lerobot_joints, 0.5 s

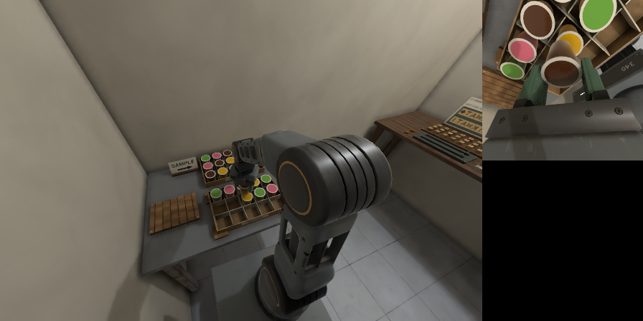R joints -1 2 126 -1 51 41, 395 4 135, 0 -1 -100, -64 -77 0, 50. Torso joints 430. Camera 18 141 662, 68 -22 -70, -31 -95 0
{"j1.pos": -1.0, "j2.pos": 2.3, "j3.pos": 126.4, "j4.pos": -0.6, "j5.pos": 51.1, "j6.pos": 41.2, "grip.pos": 53, "t1.pos": 430.3}

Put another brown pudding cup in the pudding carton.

{"j1.pos": -10.3, "j2.pos": 5.4, "j3.pos": 130.4, "j4.pos": 0.1, "j5.pos": 44.2, "j6.pos": 53.4, "grip.pos": 51, "t1.pos": 430.4}
